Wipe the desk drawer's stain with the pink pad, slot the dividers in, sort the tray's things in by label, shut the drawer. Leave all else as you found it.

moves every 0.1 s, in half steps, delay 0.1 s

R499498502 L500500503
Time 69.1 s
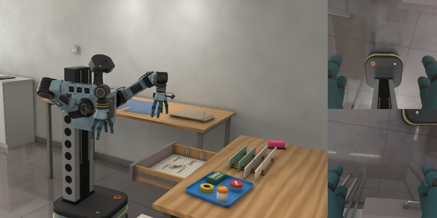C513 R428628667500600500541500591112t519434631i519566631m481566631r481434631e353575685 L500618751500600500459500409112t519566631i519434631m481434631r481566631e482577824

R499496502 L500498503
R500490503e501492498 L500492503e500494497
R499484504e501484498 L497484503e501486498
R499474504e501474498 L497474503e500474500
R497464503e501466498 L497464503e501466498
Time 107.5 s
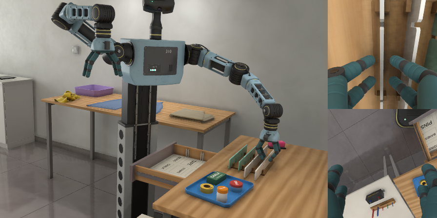C513 R444539575500600500585500552112t519434631i519566631m481566631r481434631e392486632 L627634621500600500414500551020t519518631i519482630m481482630r481518630e599545685

Lt500490496i500515494m500515494r500485494
Lt500500501i500501501m500501501r500499501
Lt500493497i500511496m500511496r500489496
Lt500505503i500491504m500491504r500508504
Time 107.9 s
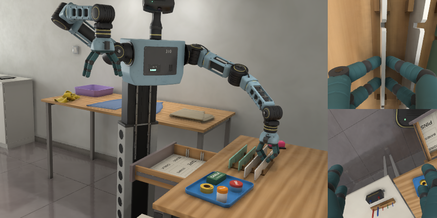C513 R444539575500600500585500552112t519434631i519566631m481566631r481434631e392486632 L627636621500600500414500550003t519511629i519492628m481492628r481510628e598547684

Lt500500502i500492503m500492503r500507503
Lt500502501i500499501m500499501r500500501
Lt500494497i500512495m500513495r500488495
Lt500489495i500521491m500522490r500478490
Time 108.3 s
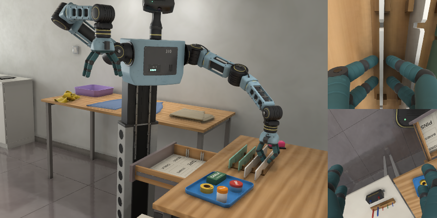C513 R444539575500600500585500552112t519434631i519566631m481566631r481434631e392486632 L627636621500600500414500550009t519512630i519487630m481488630r481513631e598547684

Lt500499502i500501502m500501502r500501502
Lt500502502i500499501m500500501r500498500
Lt500496498i500507496m500508496r500489495
Lt500490494i500517490m500517490r500480489
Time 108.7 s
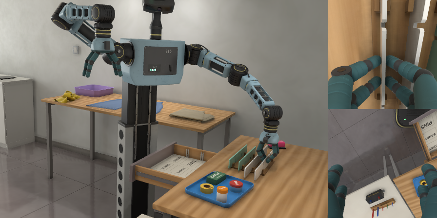C513 R444539575500600500585500552112t519434631i519566631m481566631r481434631e392486632 L627636621500600500414500550003t519511631i519491630m481492630r481510630e598547684

L500496503m500517490r500481490
L500474503i500515492m500516491
L496448505
L481428510
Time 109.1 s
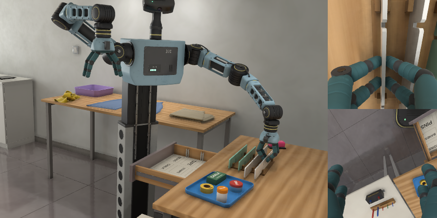C513 R444539575500600500585500552112t519434631i519566631m481566631r481434631e392486632 L627634621500600500414500550000t519509629i519493628m481493629r481509630e598546684

L458422519e542440546
L423436535499500502500
L392456547
L370474557
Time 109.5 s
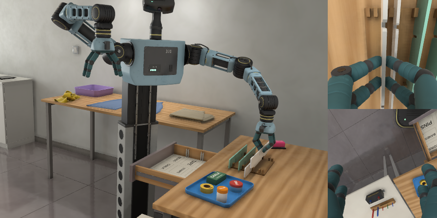C513 R444539575500600500585500552112t519434631i519566631m481566631r481434631e392486632 L620624624501600499414501551000t519509629i519493628m481493629r481509630e605538691

L360486560
L357498560499498504500
L357508560
L357518560
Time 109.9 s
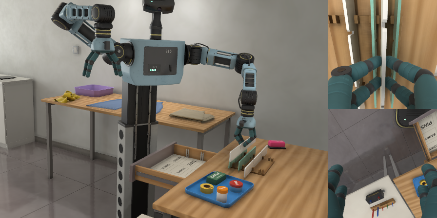C513 R444539575500600500585500552112t519434631i519566631m481566631r481434631e392486632 L599622633500600499414501550000t519509629i519493628m481493629r481509630e609533701

L357526560499500504500
L357530560497500503500
L359532561e493520484
L360534560
